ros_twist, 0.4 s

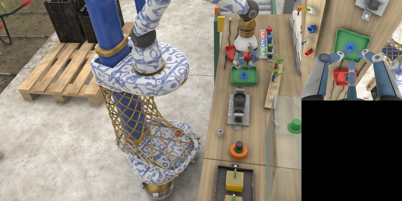R 462 155 73, 0 -1 -100, -98 -19 0, 25, tips 0 -21 147, 18 10 147, -17 10 146. Base. Camera 841 -833 886, -51 52 -68, 80 58 -15

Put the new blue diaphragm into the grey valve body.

twist: {linear: {x: 0.006, y: 0.009, z: -0.065}, angular: {x: 0.00, y: 0.00, z: 0.00}}
gripper: {position: 0.024}
thumb: {thumb_x: 0.000, thumb_y: 0.005, thumb_z: 0.000}
index: {index_x: -0.004, index_y: -0.001, index_z: 0.000}
middle: {middle_x: 0.002, middle_y: -0.001, middle_z: 0.000}
cmd_vel: {linear: {x: 0.000, y: 0.000}, angular: {z: 0.000}}
